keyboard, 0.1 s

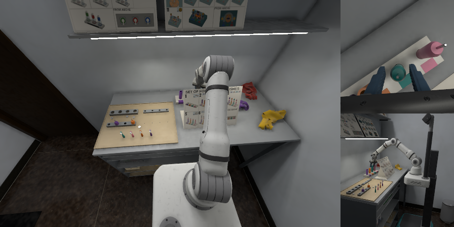R 253 632 789, 18 92 35, 90 -1 -44, 46. Base. Camera 759, 0 77 63, 100 0 0

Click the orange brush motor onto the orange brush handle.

> d1 r11 s1
